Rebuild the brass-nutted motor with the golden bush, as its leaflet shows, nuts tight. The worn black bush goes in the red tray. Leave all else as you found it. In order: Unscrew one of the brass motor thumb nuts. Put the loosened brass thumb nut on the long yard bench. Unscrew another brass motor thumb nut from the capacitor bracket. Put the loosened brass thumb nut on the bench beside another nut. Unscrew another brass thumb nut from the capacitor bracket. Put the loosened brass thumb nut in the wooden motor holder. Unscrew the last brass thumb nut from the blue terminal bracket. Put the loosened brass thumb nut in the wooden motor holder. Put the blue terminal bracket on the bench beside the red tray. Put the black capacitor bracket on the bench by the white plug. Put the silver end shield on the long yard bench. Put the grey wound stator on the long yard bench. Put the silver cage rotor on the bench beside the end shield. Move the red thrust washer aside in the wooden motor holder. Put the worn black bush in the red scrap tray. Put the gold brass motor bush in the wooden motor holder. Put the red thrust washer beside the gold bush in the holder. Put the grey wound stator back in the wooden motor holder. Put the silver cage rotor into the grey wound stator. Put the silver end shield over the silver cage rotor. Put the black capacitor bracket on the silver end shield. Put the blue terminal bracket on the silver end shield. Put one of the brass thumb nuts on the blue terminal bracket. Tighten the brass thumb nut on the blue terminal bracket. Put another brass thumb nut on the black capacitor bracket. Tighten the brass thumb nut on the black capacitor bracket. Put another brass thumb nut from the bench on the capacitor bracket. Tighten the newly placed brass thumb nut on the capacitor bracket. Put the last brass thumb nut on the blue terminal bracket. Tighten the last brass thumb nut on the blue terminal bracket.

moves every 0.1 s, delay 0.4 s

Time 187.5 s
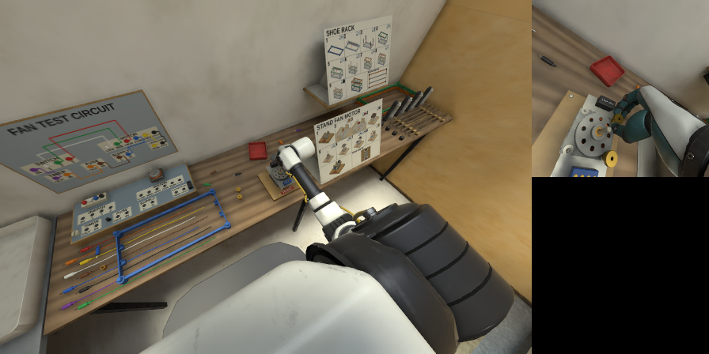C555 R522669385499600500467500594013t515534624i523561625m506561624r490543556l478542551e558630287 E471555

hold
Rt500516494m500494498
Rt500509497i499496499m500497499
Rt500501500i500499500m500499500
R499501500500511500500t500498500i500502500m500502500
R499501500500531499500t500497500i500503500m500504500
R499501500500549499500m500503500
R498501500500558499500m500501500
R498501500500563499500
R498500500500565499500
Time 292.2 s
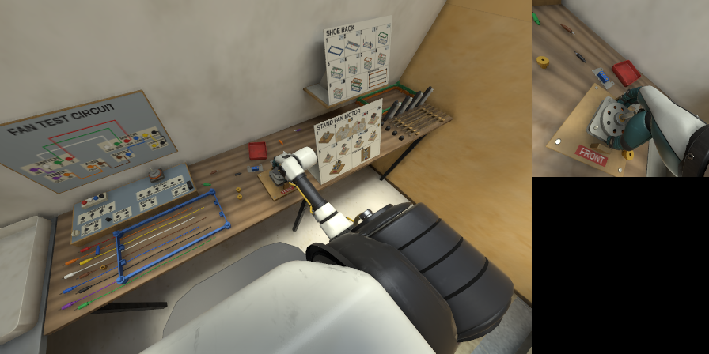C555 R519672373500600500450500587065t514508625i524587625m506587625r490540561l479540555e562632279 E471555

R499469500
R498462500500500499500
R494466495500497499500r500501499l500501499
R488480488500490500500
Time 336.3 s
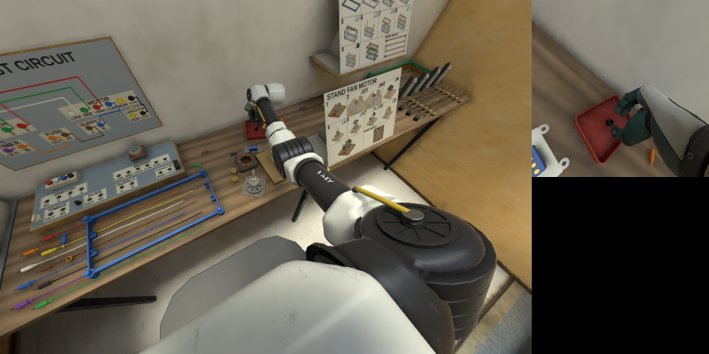C557 R493648420500600500442500582024t515527624i524566625m506566625r490540566l478539559e522597323 E471555

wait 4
R499500495
R498500492
R498500490
R498500490
R499500493
hold
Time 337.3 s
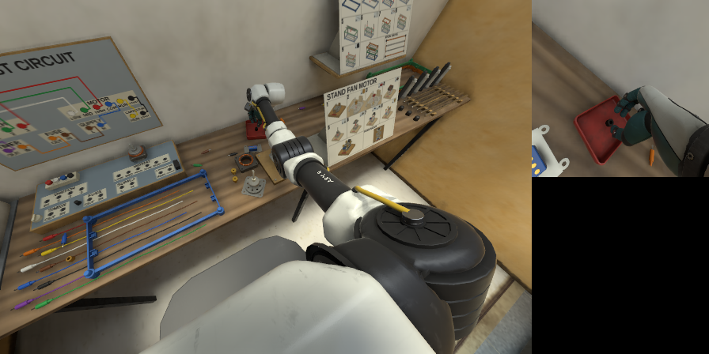C557 R493648420500600500442500582024t515527624i524566625m506566625r490540566l478539559e522597323 E471555

hold
hold
R500498499
R500492499e500490501
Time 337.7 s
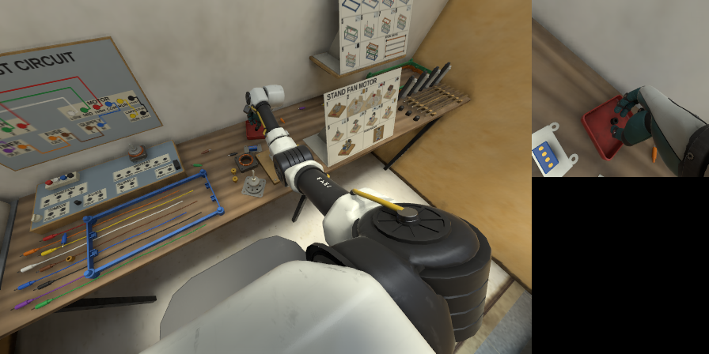C557 R492648417500600500442500582024t515527624i524566625m506566625r490540566l478539559e523602320 E471555

R500484500e499480501
R499475500e499472501
R499472498e500472500
R499475498e500472500
R500477499e500472500
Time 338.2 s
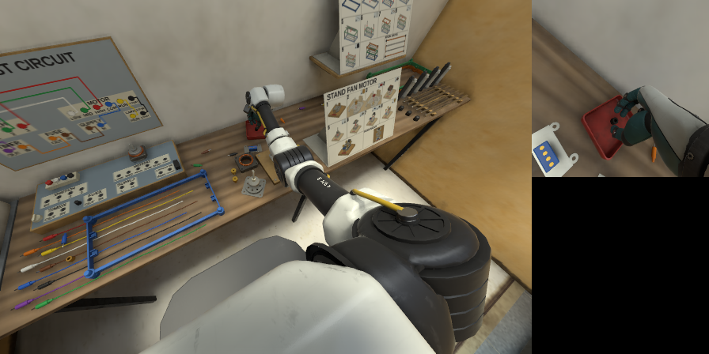C557 R492648417500600500442500582024t515527624i524566625m506566625r490540566l478539559e523602320 E471555

R500480499e500473500
R500479499e500474500
R499481498e500474500
R499480498e500474500
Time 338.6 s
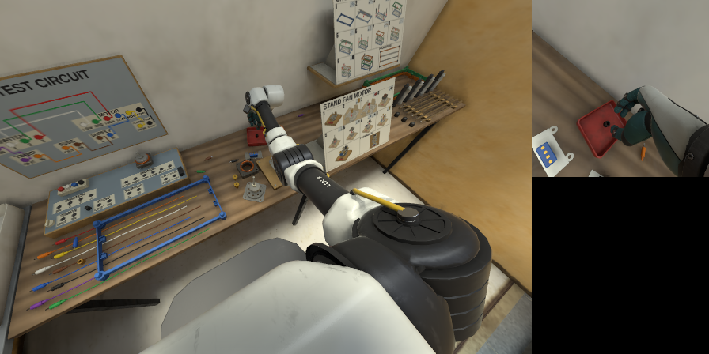C556 R491646419500600500442500582024t515527624i524566625m506566625r490540566l478539559e522600322 E471555

R500479498e500474500
R500479499e500474500
R500482499e500475500
R500488499e499479501
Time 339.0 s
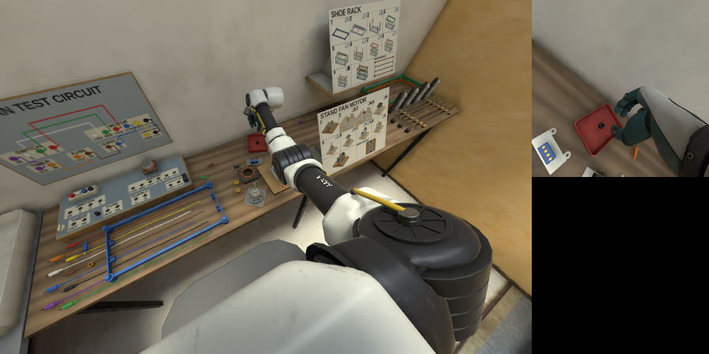C555 R490647421500600500442500582024t515527624i524566625m506566625r490540566l478539559e520598324 E471555

hold
hold
hold
R499499499
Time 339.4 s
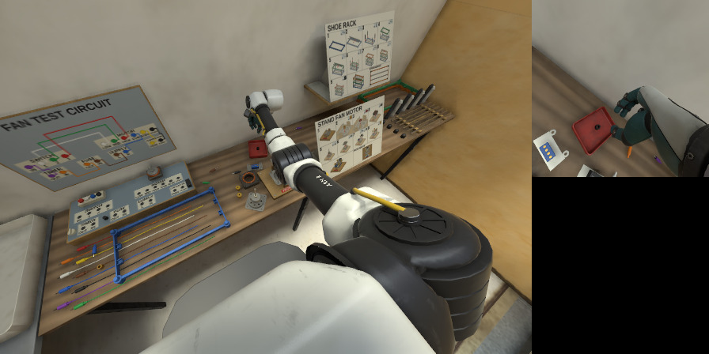C555 R490648421500600500442500582024t515527624i524566625m506566625r490540566l478539559e520598325 E471555

hold
hold
R499501495500501500500
R498502490500502500500
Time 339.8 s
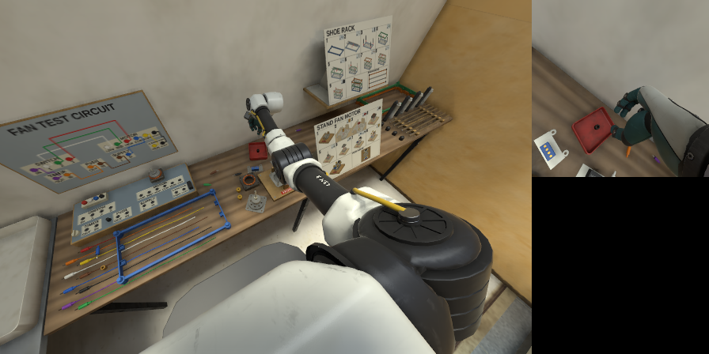C555 R490650421500600500442500582024t515527624i524566625m506566625r490540566l478539559e520598325 E471555

R495505479500505500500
R492508468500508500500
R490511457500511500500
R490512452500513500500
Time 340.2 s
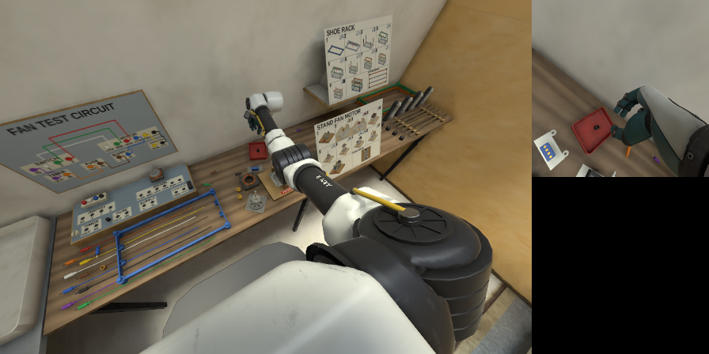C555 R489650420500600500443500582024t515527624i524566625m506566625r490540566l478539559e520601323 E471555

R490512452500513500500
R490512455500512500500
R492509465499509500500
R495507477499506500500
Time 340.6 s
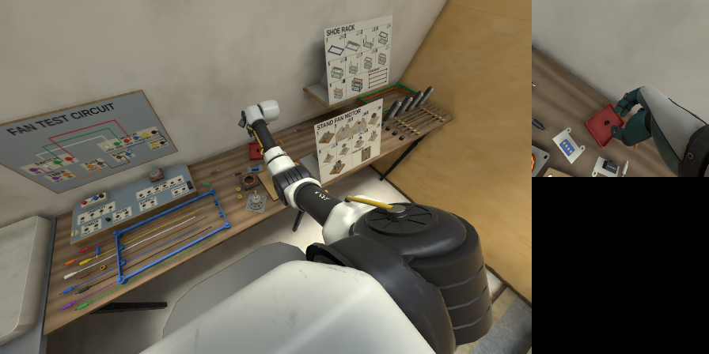C555 R487652410500600500451500587024t515527624i524566625m506566625r490540566l478539559e521613313 E471555

R497503489
R498502495
R499500498500501500500
hold
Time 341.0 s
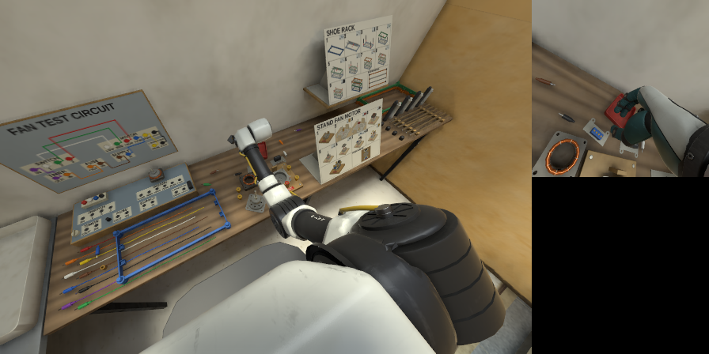C555 R484657393499600500466500594024t515527624i524566625m506566625r490540566l478539559e519625297 E471555

hold
B500500501
B500500505
B500500513
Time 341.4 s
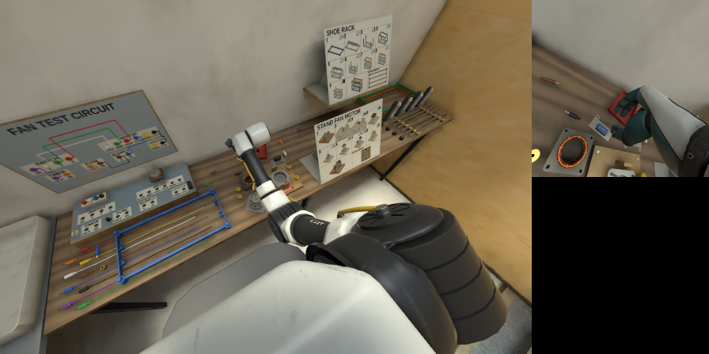C555 R483657390500600500469500595024t515527624i524566625m506566625r490540566l478539559e518626294 E471555

B500500522
B500500530
B500500538
B500500545
